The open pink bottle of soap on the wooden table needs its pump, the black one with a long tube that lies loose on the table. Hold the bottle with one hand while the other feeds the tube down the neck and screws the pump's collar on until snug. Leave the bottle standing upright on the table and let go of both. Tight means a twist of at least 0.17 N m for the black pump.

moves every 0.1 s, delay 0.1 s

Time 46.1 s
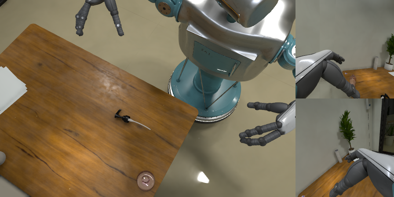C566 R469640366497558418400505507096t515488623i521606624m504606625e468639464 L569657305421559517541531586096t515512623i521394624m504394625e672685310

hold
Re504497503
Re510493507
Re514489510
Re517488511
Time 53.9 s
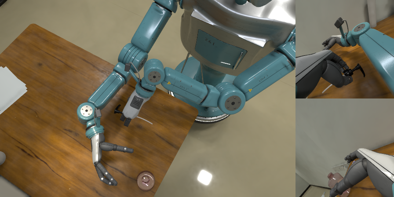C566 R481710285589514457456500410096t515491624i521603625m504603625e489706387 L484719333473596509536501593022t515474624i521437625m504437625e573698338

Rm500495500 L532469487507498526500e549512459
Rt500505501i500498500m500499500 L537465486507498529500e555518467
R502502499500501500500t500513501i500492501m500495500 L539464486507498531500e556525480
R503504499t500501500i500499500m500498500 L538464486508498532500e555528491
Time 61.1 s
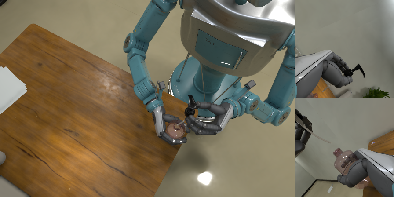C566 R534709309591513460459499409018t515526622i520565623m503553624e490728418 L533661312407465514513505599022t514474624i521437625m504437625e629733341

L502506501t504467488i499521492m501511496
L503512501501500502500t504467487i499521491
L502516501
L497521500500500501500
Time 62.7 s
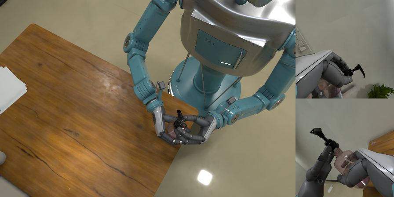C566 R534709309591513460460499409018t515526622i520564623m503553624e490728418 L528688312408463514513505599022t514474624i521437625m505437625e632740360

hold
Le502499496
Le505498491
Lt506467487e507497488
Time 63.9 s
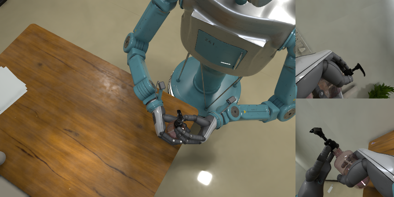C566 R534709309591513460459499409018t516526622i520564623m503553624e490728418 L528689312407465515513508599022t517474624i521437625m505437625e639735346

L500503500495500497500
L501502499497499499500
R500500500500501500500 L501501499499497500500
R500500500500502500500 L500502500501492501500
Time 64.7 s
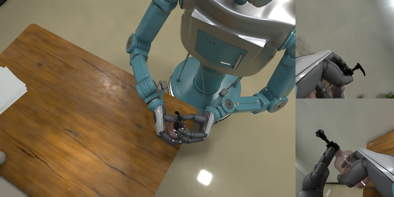C566 R534709309588513454454499411018t516526622i520564623m503553624e492730419 L528690312406466493489511599021t517474624i521437625m505438625e633739358

R500500499500507500500 L498502507508468504500e457499536
R499500499500507500500 L499500507506472503500t501466487e465495514
R499500499500505500500 L498500506503479502500e473494503
R500500500500503500500 L498500504501488501500e483496500
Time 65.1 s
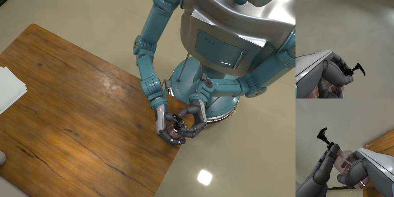C566 R534709308583513446446499416017t516526622i520564623m503553624e499734420 L529691313420465452449500586021t517474624i521437625m505438625e616740374

L499500502501495500500e493499499
hold
hold
L500502500
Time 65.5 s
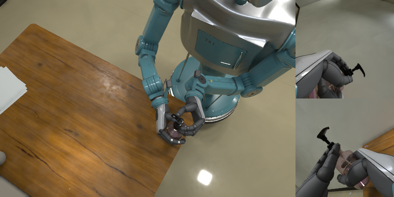C566 R534709308582513444444499417017t516526622i520564623m503553624e502735421 L528691313424465445442498581022t516474624i521437625m505437626e612739374

L500504500e504500492
L500505500e505500489
L500505499500501500500e506501488
R500499500500496500500 L501504498500508500500e516502482
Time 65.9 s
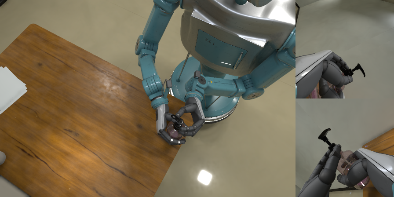C566 R534709308582513445444499417017t515526622i520564623m503553624e502735421 L528692313424465446442498582022t516474624i521437625m505437626e613739371

R501498501500492500500 L501503497500516500500e528503477
R501498502500487501500 L502501495500527500500
R501499503500483501500 L501502493500537499500e552496462
R501499503500481501500 L500502491500542499500e551491464
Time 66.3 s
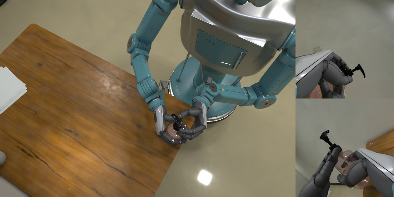C566 R534709309589513457457499410017t516526622i520564623m503553624e493731419 L528693313411465470469499595022t515474624i521438625m505437626e623740362

R501499503500481501500 L499502492500542500500e542486464
R501498504500481500500 L499501494500542500500e534478455
R501498504500481500500 L498502494500542500500t505467487i499520492m500512495
R501498503500481501500 L497501494500542500500e515458437
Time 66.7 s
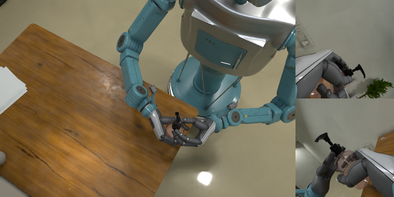C566 R535709311598512483483499401017t515526622i520564623m503553624e484723414 L527693312410465527529499596022t515474624i521438625m505437626e641734344

R500498503500481501500 L495501494500542500500e502449434
R500498503500481501500 L495500494500542500500e486443438
R500498503500481501500 L495501494500541500500e469443448
R500498503500482501500 L496500495500538499500e456449462
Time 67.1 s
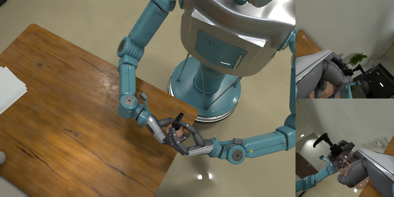C566 R535709314599512510511499401017t515526622i520563623m503553624e485719405 L526693311443464574579500561022t515474624i522438625m505437626e641714318

R500499503500483501500 L495501496500535499500e445459477
R499499502500485502500 L495501498499530499500e440469489
R499499502500488502500 L495502499499524499500e443475499
R499498502499493501500 L497501500499516499500e457482503
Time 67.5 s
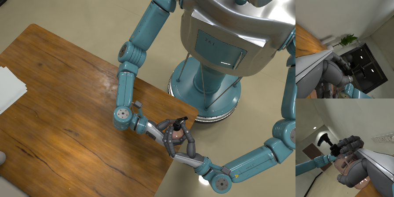C566 R535709316593513533534499406017t515526622i520563623m503553624e487713394 L526693311484464592598500517022t515474624i522438625m505437626e619696307

L499500501
L500501500500502500500
hold
hold
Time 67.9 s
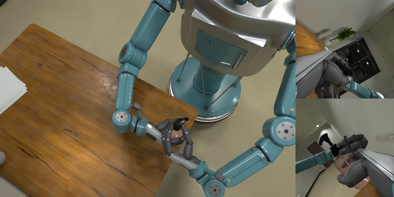C566 R534709316592513537538499407017t516526622i520564623m503553624e488711392 L526693311493465593600500507022t515474624i522438625m505437626e608692308

hold
Lt503482495i499510496m500507497
Lt501500500i500501500m500501500
Lt500501500i500499500m500499500
R500500500 L500502500499498500500t500501500i500499500m500498500
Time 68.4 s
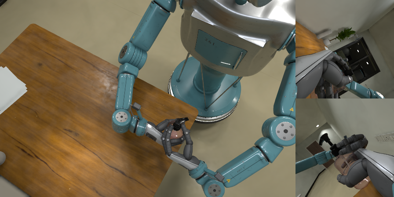C566 R534709316592513537538499407017t516526622i520564623m503553624e488711391 L526693311493465593600500507023t515475624i522437625m505436626e608692308

R500500499500504501500 L501500501493491500500t500501500i500498500
R500500499500509501500 L503498501487483500500t500502500i500497500m500497500
R501500499500512500500 L505496502482476499500t499506499i500491500m500491499
R501501498500514500500 L506495504480472497500i499492500m499490499
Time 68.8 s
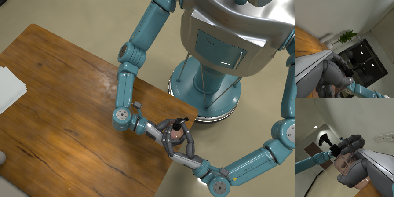C566 R534709316594513532532499405017t515526622i520564623m503553624e487712394 L526693311481474595598501520028t516477625i522434625m505433626e618690305

R501500497500515500500 L506494504479469496500t500503500m499493499e560483497
R500500498500515501500 L505494505480468493500t500499501m499499500e552478500
R500500498500515500500 L504495506482467490500e542484503
R500501498500515500500 L504497507484467489500t500498500e531499507
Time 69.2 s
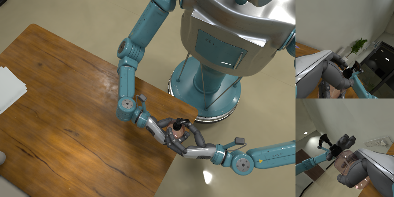C566 R535709314598513511511499401017t515526622i520564623m503553624e485718403 L526692312441504580580508559041t515482624i521427625m505425625e643683303

R500500497500516500500 L503499508490466491500m500501500e516519510
R500500497500516500500 L503499507495465494500e500531509
R499500497500516500500 L502499506498464497500
R498500497500517500500 L500499505499463499500e463547511
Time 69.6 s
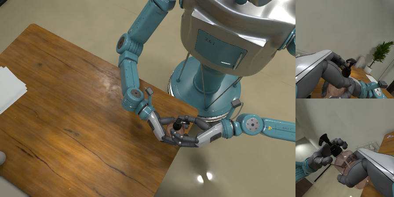C566 R535709312598513488488499401017t515526622i520564623m503553624e483721412 L527692313412524540544512589038t515480624i521426625m504426625e651689306

R499500498500517500500 L500498506500463500500e445560522
R500500498500518500500 L499499507500460500500e428563534
R500500497500519500500 L498501506501456500500e415547539
R498498498499518500500 L497500507501460501500e422525535
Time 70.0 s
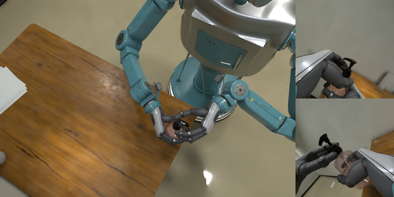C566 R534709310592514464463499407017t515526622i520564623m503553624e483724418 L527692313404526487490513599038t515480624i521426625m504426625e630711315

R498500498500515500500 L497500507500470501500e441515533
R498501498500509500500 L497501504500481500500e465511526
R499500499
hold
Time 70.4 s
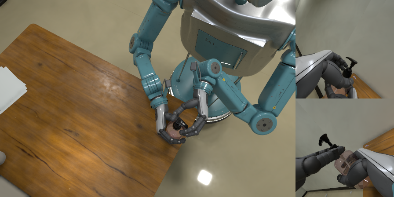C566 R533709308583513445445499417017t515526622i520564623m503553624e496732421 L527692314419526447448512585038t515480624i521426625m504426625e606719329

hold
L499500501i500501500m500501500
Lt500495500i500505500m500505500e499503503
Rt503523494m501491497 L498500500
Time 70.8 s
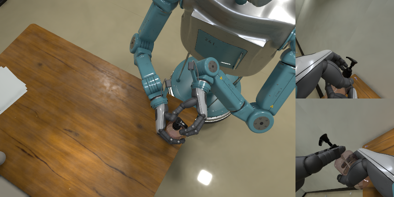C566 R533709308582513445445499417017t515526622i520564623m503553624e496732421 L527692314420526446447512584038t515480624i521427625m504427625e605720330

Li500505500m500505500e499506508
Lt500496500i500505500m500505500
Lt500496500i500505500m500505500
Lt500496500i500500499m500505500
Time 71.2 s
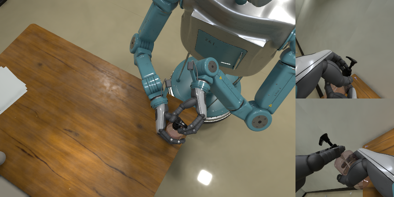C566 R533709308582513445445499417018t516526622i520564623m503553625e496732421 L527692314420526446447512584027t515474624i521432626m504433626e604722332

Lt500495499i500504499m500502499
L500500500500501500500t501483495i499512496m500506497
R501500500501497501500 L501500499500507500500t503471489i499521493m500510495
R501500501501492501500 L501500497500516500500t503469487i499522492m500511495
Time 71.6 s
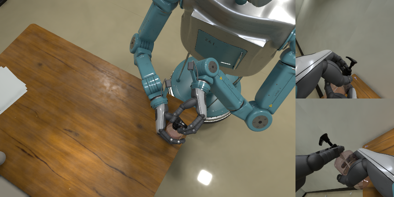C566 R533709308583513445445499416017t516526622i520564623m503553625e496732421 L527692314419526447448512585023t515472624i521434625m504434625e605722332

R502499502500487500500 L502501495500527500500t503469488i499523492m500512496
R502500503500483500500 L502501494500536500500e568489471
R501500503500481501500 L501501494500541500500t503473490i498519494m501510497e576475467
R499499503501482501500 L499501494500542500500t503469487i498520492m501510496e572462469
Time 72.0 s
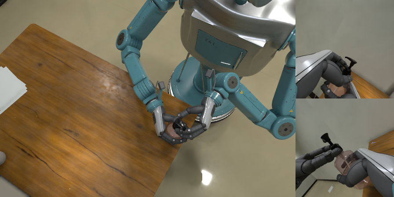C566 R534709310592513463463499407017t517526622i520564623m503553625e483724419 L527692313405526485488512599021t515472624i522436625m503436625e624720324

R500499503501482500500 L498501495501542500500e561448471
R502498503500481500500 L499501496501540500500i499521492m501511496e544441473
R502498503499484500500 L500500496501532501500i500522492e524446478
R501498502500488500500m502490495 L499500496501523501500
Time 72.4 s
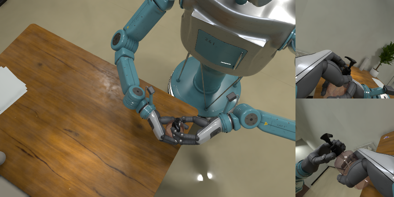C566 R535709312598513488488499401017t516526622i520563623m503553625e479718413 L526692313413527541545512588021t515471624i520435625m504435625e649700311

R500498502500490500500 L498500498501519500500
R501498501500491500500 L498499498500518500500
R500499501500491501500 L498499496500519501500e481436485
R500499502501490501500 L497500496500521500500e473443490
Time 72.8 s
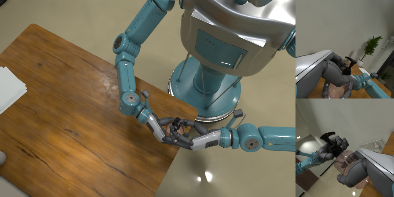C566 R535709313599512502503499400017t516526622i520563623m504553624e481717408 L526692313427525564568513572021t515471624i521435625m504435625e649678303

R500500502500489501500 L497501497500523499500e467461494
R501500503500488501500 L497502498500525499500
R500501503500486501500 L496503498500530499500
R500500503499485500500 L494502498500534499500
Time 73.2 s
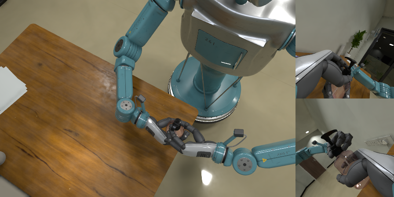C566 R535709315597513519520500402017t517526622i520563623m504553624e482714402 L526692312454525585589513544021t515472624i522436625m504436625e636661300

R500500503499487500500 L495501499499530499500
R500500502499490501500 L496502500500523499500
R500499501499494501500 L498502501500514499500
hold
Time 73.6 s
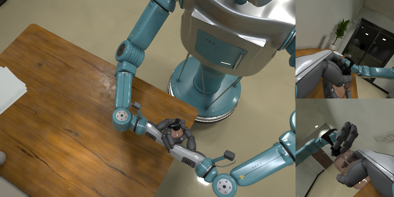C566 R534709317592513536537499407017t517526622i520563623m504553624e485710393 L526692312490526596599512507021t515472624i522436625m504435625e612662302

hold
hold
Lt502473491i499518494m500509497
Lt501488497i499507498m500504499
